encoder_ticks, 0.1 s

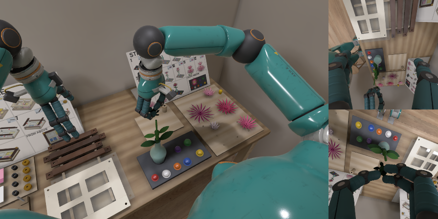R joints 124 31 -65 87 108 -101 -24, 414 66 289, -1 2 -100, -36 93 2, 4, tips 0 -13 129, 12 9 131, -12 5 130. L joints 118 82 -69 88 -61 106 30, 477 291 343, -4 -19 -98, 98 -18 -1, 126, tips 0 75 145, 12 -74 147, -12 -74 147. Torso joints 436. Base. Camera 47 227 750, 58 -32 -75, -49 -87 -1
3459,2399,1308,3037,3273,895,1770,4,0,-13,129,12,9,131,-12,5,130,3386,2981,1267,3049,1352,3254,2388,126,0,75,145,12,-74,147,-12,-74,147,436,0,0,2048

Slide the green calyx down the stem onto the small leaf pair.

3456,2402,1313,3050,3280,897,1781,0,0,-12,128,12,7,129,-12,5,130,3386,2981,1267,3049,1352,3254,2389,126,0,75,145,12,-74,147,-12,-74,147,436,0,0,2048
